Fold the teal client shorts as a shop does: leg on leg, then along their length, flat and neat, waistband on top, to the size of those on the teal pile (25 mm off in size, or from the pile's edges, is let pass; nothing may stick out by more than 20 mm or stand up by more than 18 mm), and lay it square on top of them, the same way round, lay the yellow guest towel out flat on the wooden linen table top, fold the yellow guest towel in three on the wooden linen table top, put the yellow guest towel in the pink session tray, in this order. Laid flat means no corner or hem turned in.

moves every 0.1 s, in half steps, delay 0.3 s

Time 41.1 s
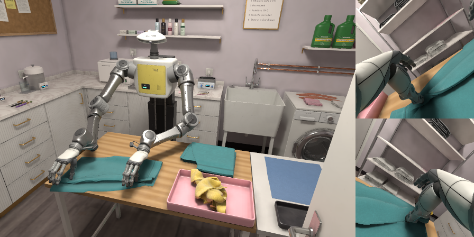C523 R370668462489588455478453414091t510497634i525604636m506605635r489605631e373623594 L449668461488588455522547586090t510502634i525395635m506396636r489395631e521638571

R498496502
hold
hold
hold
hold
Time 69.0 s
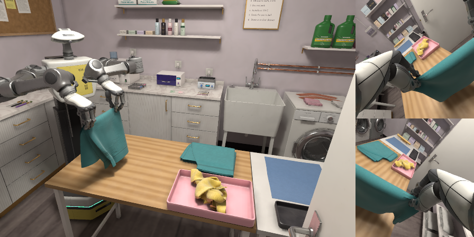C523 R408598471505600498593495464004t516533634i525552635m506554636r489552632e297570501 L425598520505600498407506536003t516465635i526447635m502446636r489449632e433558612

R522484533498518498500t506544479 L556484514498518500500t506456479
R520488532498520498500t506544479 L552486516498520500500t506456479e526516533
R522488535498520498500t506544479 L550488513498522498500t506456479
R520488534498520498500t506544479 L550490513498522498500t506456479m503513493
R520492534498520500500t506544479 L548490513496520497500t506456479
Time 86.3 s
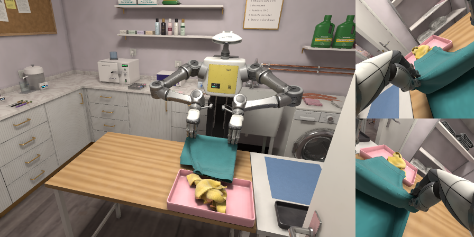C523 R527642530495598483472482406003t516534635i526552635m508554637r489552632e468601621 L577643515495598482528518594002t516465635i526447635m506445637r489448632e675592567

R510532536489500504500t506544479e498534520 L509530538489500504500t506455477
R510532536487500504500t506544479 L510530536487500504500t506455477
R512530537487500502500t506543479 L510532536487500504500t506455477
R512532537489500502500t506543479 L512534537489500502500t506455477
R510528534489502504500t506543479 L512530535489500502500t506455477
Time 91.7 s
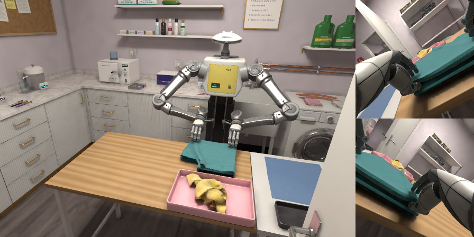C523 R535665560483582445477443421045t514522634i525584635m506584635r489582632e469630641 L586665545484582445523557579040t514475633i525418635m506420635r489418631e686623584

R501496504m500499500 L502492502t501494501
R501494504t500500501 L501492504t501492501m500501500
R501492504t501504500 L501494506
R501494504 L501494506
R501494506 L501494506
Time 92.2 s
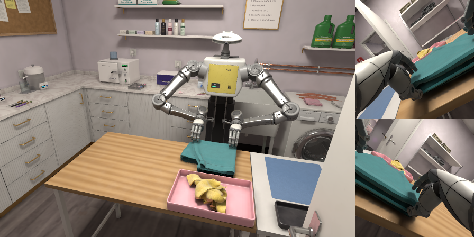C523 R535664560483582446477443421053t513514634i525583635m506583635r489584632e469630641 L586664544484582446523557579055t512488633i524417635m506416635r489417631e686623584

R503494507 L501494506t500499500
R502494509 L501494506
R502494511 L502494511
R504496513 L504496513
R505496517 L505496517e502498498
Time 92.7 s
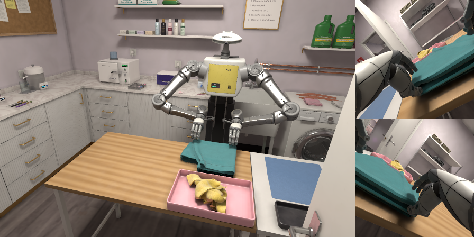C523 R536663561484582446477443421049t513518634i525583635m506583635r489584632e469630641 L586663546484582446523557579048t513482634i524417635m506417635r489417631e687623584

R506494521 L506494521
R507492526e498500502 L507492528
R509492530e499502504 L510492532
R510488532e501504504 L510488532
R510484534e501506504 L510484532
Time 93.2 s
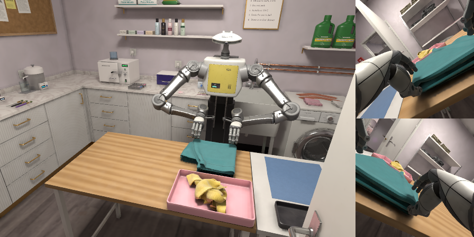C523 R537662565484582446477443421049t513518634i525583635m506583635r489584632e468631642 L587662550484582445523557579048t513482634i524417635m506417635r489417631e688623585

R510474532e500504502 L508476532
R509466530e500500498 L509466530
R508458524500500500500e499494492 L507456526
R507454520e500492490 L505454519
R504458513e500492488 L502458513
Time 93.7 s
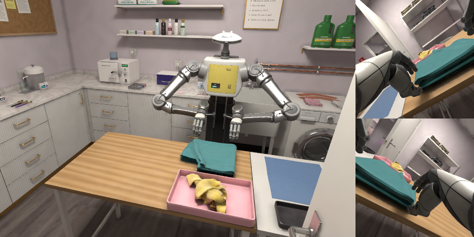C523 R539657573484582445477443421049t513518634i525583635m506583635r489584632e469632643 L590657558484582445523557579048t513482634i524417635m506417635r489417631e689624586

R502466509e500492490 L502466509
R501478504 L501478504
hold
L500496502
R500498502
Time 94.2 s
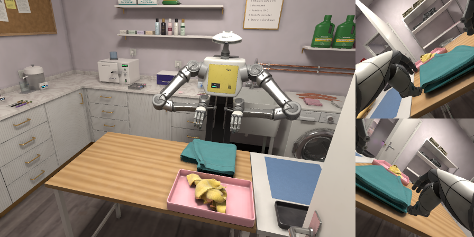C523 R540648576484582446477443421049t513518634i525583635m506583635r489584632e469630641 L591648561484582446523557579048t513482634i524417635m506417635r489417631e689622585

hold
hold
hold
R500500500 L498500502
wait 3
B501500500
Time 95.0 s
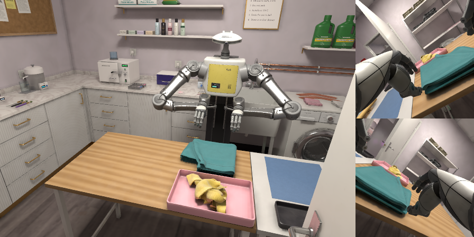C523 R540647576484582446477443421049t513518634i525583635m506583635r489584632e469630641 L591647561484582446523557579048t513482634i524417635m506417635r489417631e688621584

B508499500
B519498500
B530498501
B540497501
B548496501
B552496501
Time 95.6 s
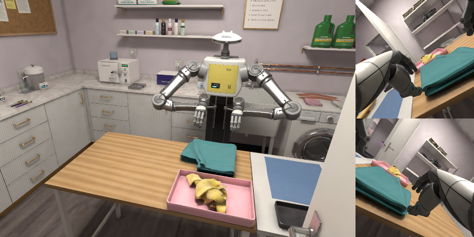C523 R540646574484582445477443421049t513518634i525583635m506583635r489584632e468630637 L590646559484582445523557579048t513482634i524417635m506417635r489417631e687621581

B554496501
B553496500
B550496500
B543496501
B534497501
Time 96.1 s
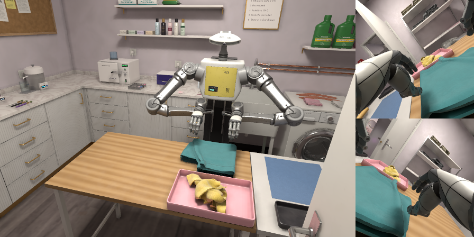C523 R530647546484582445477443421049t513518634i525583635m506583635r489584632e458630608 L581647532485582445523557579048t513482634i524417635m506417635r489417631e678621553

B524498500
B512499500
hold
hold
hold
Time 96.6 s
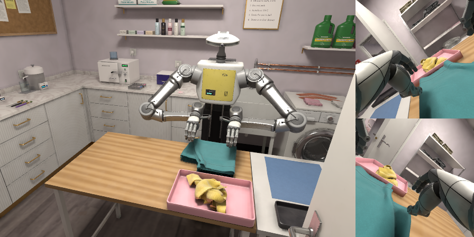C523 R524647529484582446477443421049t513518634i525583635m506583635r489584632e453630594 L575647515485583446523557579048t513482634i524417635m506417635r489417631e673622538

hold
hold
hold
L502498502
hold
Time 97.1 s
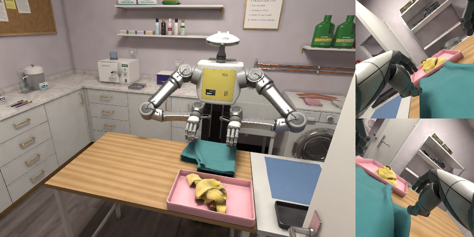C523 R525647529484582445477443421049t513518634i525583635m506583635r489584632e453630593 L575647514485582445523557579048t513482634i524417635m506417635r489417631e673621538

hold
hold
R503498494502500498500 L501496494500504500500
R508498489507500497500 L505492487498508500500
R516496481511498498500 L509488475498512502500
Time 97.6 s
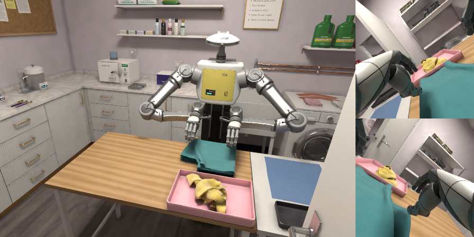C523 R524647529484582445477443421049t513518634i525583635m506583635r489584632e453630593 L575647514485582445523557579048t513482634i524417635m506417635r489417631e673621538

R520496471515498497500 L511486463498516502500
R523496464519498495500 L511486453498522502500
R526498460521500494500e524484460 L512484445498526502500e558426507
R526498460524498492500 L511484441497526504500e553426508
R525496462524498492500 L509486441497528504500e545440512
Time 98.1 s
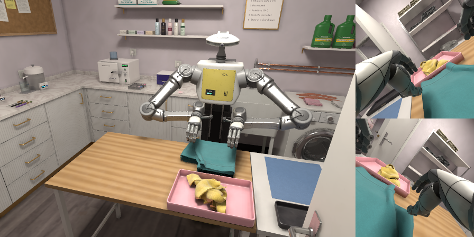C523 R528647524487587453477451416049t513518634i525583635m506583635r489584632e457629587 L576645507479581446530558576048t513482634i524417635m506417635r489417631e682611538

R523496466524498492500 L505490442495528503500e534456512
R520498469524498492500 L503492442495528503500e524468511
R517500473520498493500 L499496441497528504500e515480507
R517502477515500495500 L497496440497528504500e509496506
R516504479511500496500 L497500440497528504500e504518509
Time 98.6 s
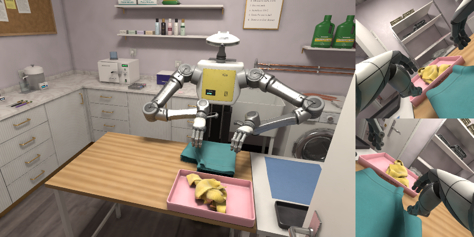C523 R535648514493596474476473407049t513518634i525583635m506583635r489584632e463624577 L578642492465579450546561564048t513482634i524417635m506417635r489417631e693597541

R516506481509500498500 L495502440497528504500e494550511
R513508482509500498500 L493504440497528504500e480592519
R513512484509500496500 L493508440499528504500e462630528
R511512484509500496500 L495512440499526504500e440640528
R508514487509500498500 L496516442497524504500e426618515
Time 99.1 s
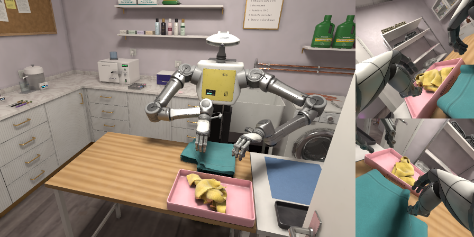C523 R540649508496599487475486404049t513518634i525583635m506583635r489584632e468623572 L576642476451577459559564549048t513482634i524417635m506417635r489417631e693605544

R506512491509500498500 L491512450497522504500e425578498
R505510495506500499500 L489508459497518504500e434544486
R503508496504500499500 L491506472498514502500
R502506500 L493504482498508502500
L496498491
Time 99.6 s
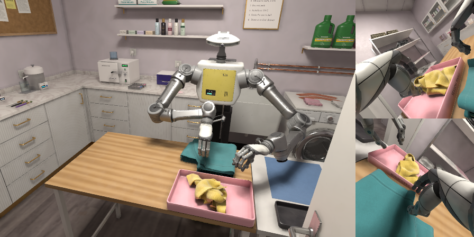C523 R543653504499600496475496403049t513518634i525583635m506583635r489584632e472623570 L575646461441575471567566534048t513482634i524417635m506417635r489417631e677629546

L498498500500502500500
hold
hold
hold
hold
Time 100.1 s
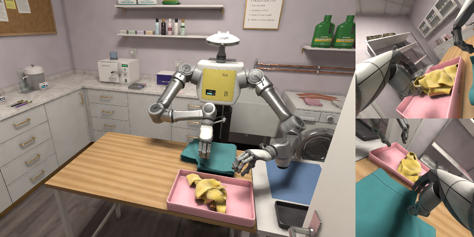C523 R543654504499600497475497403049t513518634i525583635m506583635r489584632e472623570 L574647457439574473568567530048t513482634i524417635m506417635r489417631e673630544

R498498502 L497496504
hold
R497498504
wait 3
R500502500504500499500
R500506498509500498500
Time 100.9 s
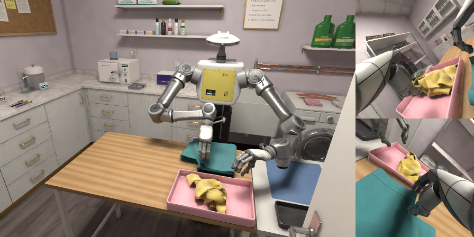C523 R543654504499600497475497403049t513518634i525583635m506583635r489584632e472624570 L573647457439574474568567529048t513481634i524417635m506417635r489417631e673630544

R498512498513500496500
R498516498517500495500
R498518498518500493500
R496516499515500495500
R491516502
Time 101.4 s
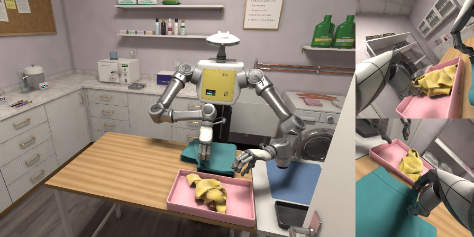C523 R543657504501600505475505403049t513518634i525583635m506583635r489584632e473623570 L574647457439574474568567529048t513482634i524417635m506417635r489417631e673630544

R489516504
R487518506500500500500
R487516506
R491516504
R493516505
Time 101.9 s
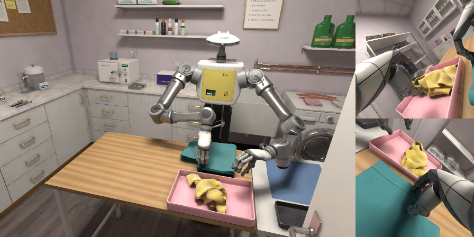C523 R541662504503599514475514404049t513518634i525583635m506583635r489584632e473625571 L573647457439574474568567529048t513481634i524417635m506417635r489417631e673630544

R495514503
R495510503
Rt500503500i499499500r500497500
Rt500507500i499496500m500499500r500494500
Rt500509499m500498500
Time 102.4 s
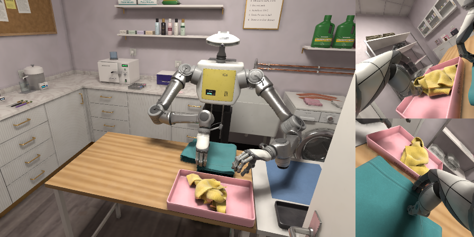C523 R540665504504599513475514404048t513518634i525583635m507582635r489584632e472626572 L574646457439574474568567529048t513482634i524417635m506417635r489417631e673630544

Rt500506500r500496500
Rt500501500m500498501r500497500
Ri500498500r500497500
Rr500497500
Rt499499500
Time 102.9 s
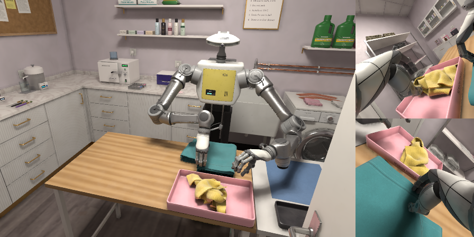C523 R540666504504599513475513404038t515526633i525580635m507580634r489578632e472627573 L574647457439574474568567529048t513482634i524417635m506417635r489417631e673630544

Rm500499500
R499502506t500499500
Rt500499500
hold
R497504504t500499500
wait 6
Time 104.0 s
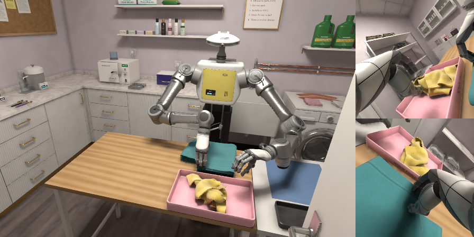C523 R540666504503599513475513404041t514522634i525580635m507579635r489574632e471626573 L574647457439574474568567529048t513482634i524417635m506417635r489417631e673630544

R499504506t500499500
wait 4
R499490506498500500500
R499476508496500501500
R498462510493500503500
R499454508491500502500t499496500i500504500m500504500r500509500
R497458506491500502500
R497474504
R499490504498500502500
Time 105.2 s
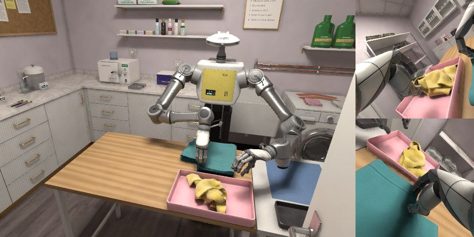C523 R540659505502600508475508403042t514522634i525579635m507580635r489576632e470625572 L573647457439574474568567529048t513482634i524417635m506417635r489417631e673630544

hold
hold
R495490505496498501500 L494504501
R490480508494498501500 L486512497500502500500
R481470513489496502500 L477524494500504500500
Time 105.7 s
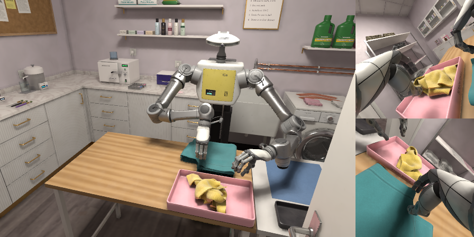C523 R539656505501600505475505403048t513518634i525583635m507583635r489583632e470624572 L574647457439574474568567529048t513481634i524417635m506417635r489417631e673630544

R477462516485494503500 L472532489500504500500
R468456517481492503500 L468536486500504500500
R464452520479492504500 L468536488498506500500
R460452519479492504500 L473532491498506500500
R458456519481492503500e449478533 L481524494
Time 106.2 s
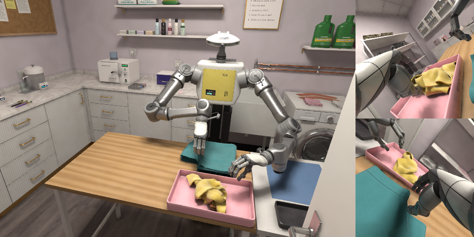C523 R535648507499600494480494402048t513518634i525583635m507583635r489583632e464622575 L568654454437574476569567527048t513482634i524417635m506417635r489417631e664634542

R454460516483492503500 L484516497500502498500
R452462516486490501500 L488514500
R448464515487490502500 L488512500
R446464514487492502500 L490512500
R444466514486492501500 L492508501
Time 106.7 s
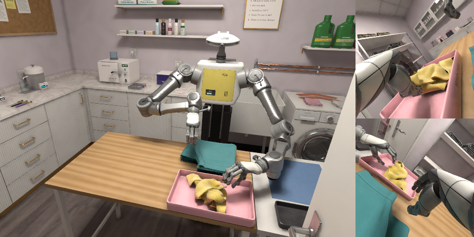C523 R523637510498597477488477403048t513518634i525583635m507583635r489583632e450617585 L563660452437574478570567525048t513481634i524417635m506417635r489417631e656636540

R443468514486492499500e448472564 L494508501
R441470511488492500500e447468565 L494506501
R441472511487492502500e453470569 L494504501
R445478510487492502500e461474566 L498502502
R452482507490494500500 L500500502
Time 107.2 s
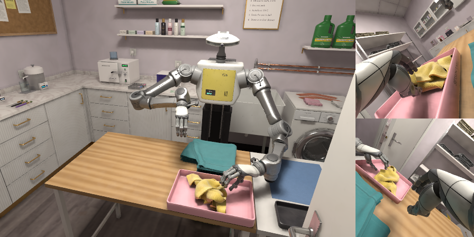C523 R508628513499594465495465406048t513518634i525583635m507583635r489583632e436610600 L560663452437575478570567525048t513482634i524417635m506417635r489417631e653637540

R462490505494496501500
R475494503496496501500
R487496502
R498498502498500500500
R502498502
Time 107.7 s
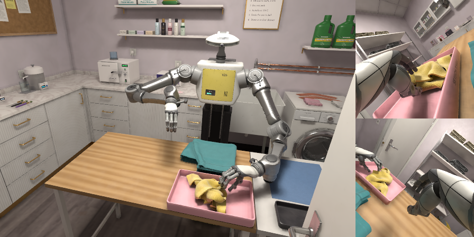C523 R497624514500591459500459409048t513518634i525583635m507583635r489583632e429605612 L560664452437575478570567525048t513482634i524417635m506417635r489417631e652637540

hold
hold
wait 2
R504500501 L504498503
hold
hold
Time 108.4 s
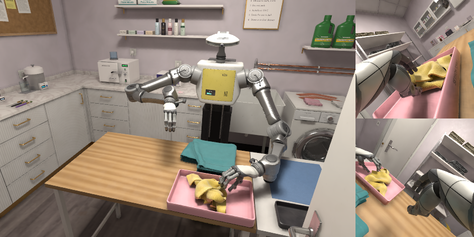C523 R496624514500591458501458409048t513518634i525583635m507583635r489583632e428605615 L560664452437575478570567525048t513482634i524417635m506417635r489417631e652637540

hold
L498498502
L494498501
L488498500
L484496501500500502500
L482494501
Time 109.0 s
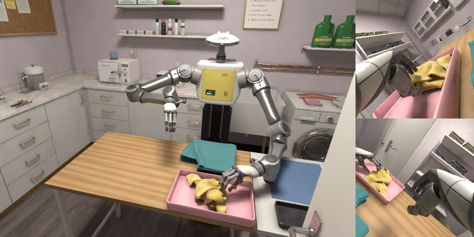C523 R496624514500591458501458409048t513518634i525583635m507583635r489583632e428605614 L559664452437575478570567525048t513481634i524417635m506417635r489417631e652637540

L484494501
L484494499
L486494499
L486492499
L486490499
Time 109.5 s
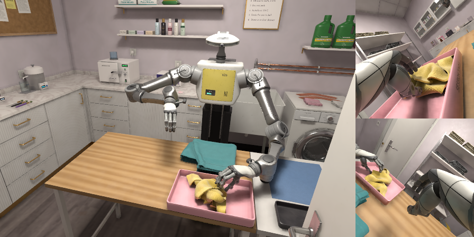C523 R496624514500591458501458409048t513518634i525583635m507583635r489583632e428605614 L555664451437574478570567525048t513482634i524417635m506417635r489417631e648637539

L488490500
L492492501
hold
hold
hold
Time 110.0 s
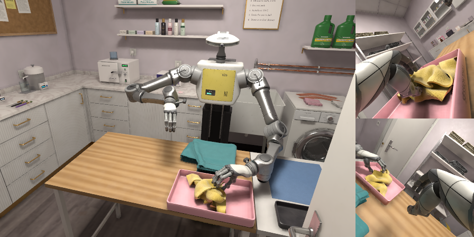C523 R496624514500591458501458409048t513518634i525583635m507583635r489583632e428605614 L551662451437574478570567525048t513482634i524417635m506417635r489417631e646636538

L506498503
L508496503
L511496506
L513496506
L511496506
L507494505
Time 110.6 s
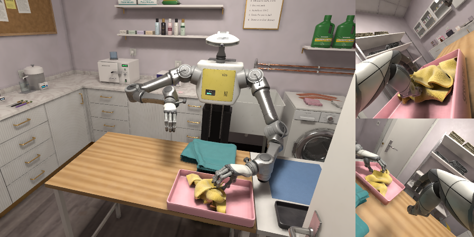C523 R496624514500591458501458409048t513518634i525583635m507583635r489583632e428605614 L552662451437574478570567525048t513482634i524417635m506417635r489417631e647636538

R502498502 L505494507
L503492507
L501490506
L499488506
L497488506
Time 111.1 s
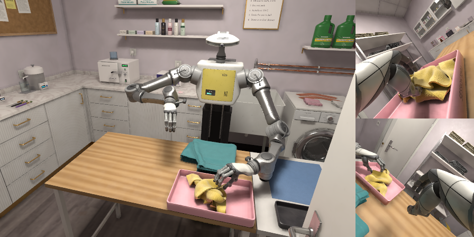C523 R496624514500591458501458409048t513518634i525583635m507583635r489583632e428605614 L554661452437574478570567525048t513482634i524417635m506417635r489417631e650636539

L497490506
hold
hold
hold
Lt501497500i500503500m500503500r500503500
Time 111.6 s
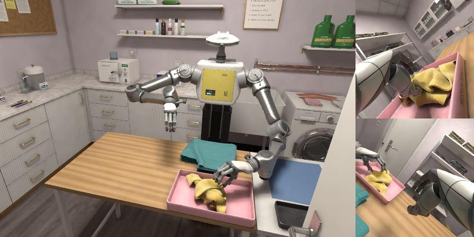C523 R496624514500591458501458409048t513518634i525583635m507583635r489583632e428605614 L553659453437574478570567525048t513482634i524417635m506417635r489417631e651635539

L499500504t501495500i500504500m500505500r500505500
Li500504500m500505500
L501502504t501496500i500504500m500505500r500505500
L501502504t501496500i500504500m500505500r500505500
L501502504i500504500m500505500r500505500
L501500504t501496500i500504500m500505500r500505500
L501502504t501496500i500504500m500505500r500505500
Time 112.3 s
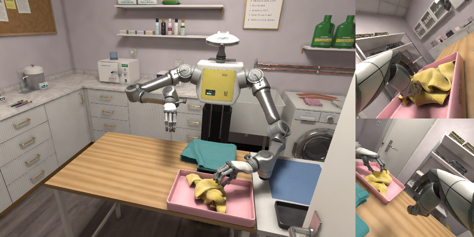C523 R496624514500591458501458409048t513518634i525583635m507583635r489583632e428605614 L553660453437574478570567525037t514476634i524423635m506424635r489423631e651636539

L501502504t501496500i500504500m500505500r500505500
L501502504t501496500i500504500m500505500r500505500
L501500504t501496500i500504500m500505500r500505500
L501502504t501496500i500504500m500505500r500505500
Lt501496500i500504500m500505500r500505500
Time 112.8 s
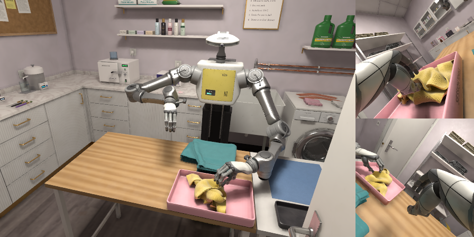C523 R496624514500591458501458409048t513518634i525583635m507583635r489583632e428605614 L553661454437574478570567525023t515470634i524430635m506432635r489431631e650636539

L502500502t501496500i500504500m500505500r500505500
Lt501496500i500504500m500505500r500505500
L504500503t501496500i500504500m500505500r500505500
Lt501496500i500504500m500505500r500505500
Lt501496500i500505500m500505500r500505500
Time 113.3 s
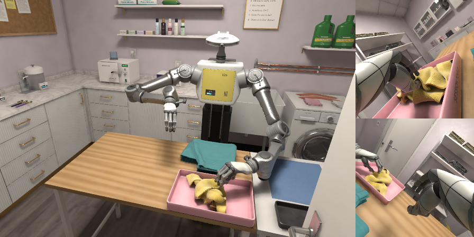C523 R496624514500591458501458409048t513518634i525583635m507583635r489583632e428605614 L553661454437574478570567525010t516464634i524436635m506440635r489439631e650637540

Lt501496500i500505500m500506499r500505500
Lt501496500i500505500m500505499r500505500
Lt501495500i500505500
Lt501493500i500505500
Lt500498499i500506498
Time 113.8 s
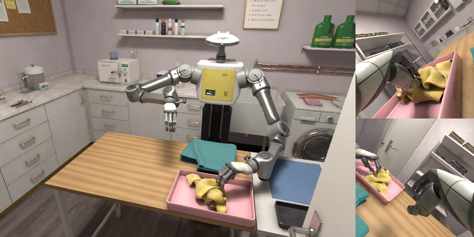C523 R496624514500591458501458409048t513518634i525583635m507583635r489583632e428605614 L553662454437574478570567525001t517461635i525442636m507445637r489447631e651637540

Lt502482494i498510496m499509496
Lt504466485i496517492m499513493
Lt506454476i494521489m498515491
L500492502t506455477
L500486502500498498500t506456477i496522489
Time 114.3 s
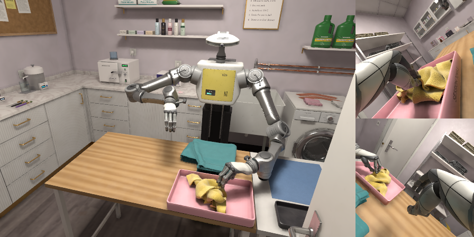C523 R496624514500591458501458409048t513518634i525583635m507583635r489583632e428605614 L553661454437574478570567525000t516461635i525448635m507446637r489449631e651637540

L498478502t506456477m496515492
L498472502500498498500t506457477i494522489
L495462503500498498500t506457477
L493454503500498498500t506457477
L491446502501496496500t506457477
